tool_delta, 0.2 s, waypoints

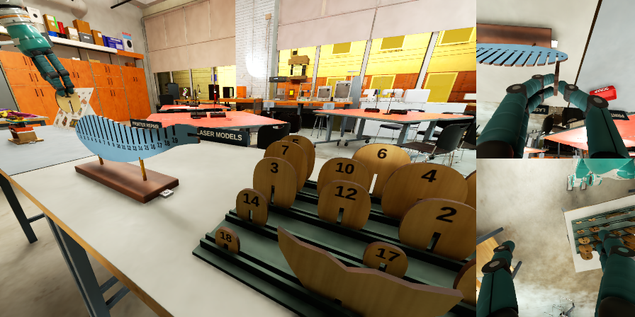R 368 -268 -172, 0 100 0, -75 0 66, 126, tips 0 -75 146, 12 74 147, -12 74 147. L -501 -13 543, 17 96 23, -87 3 50, 0, tips 0 9 144, 12 -7 146, -12 -7 146. Base. Head 41 20. Camera 1065, 0 34 94, 100 0 0

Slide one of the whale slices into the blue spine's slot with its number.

R500500500 L501499505500500500500t500477486i500520489m500518490 B500500500 E500500
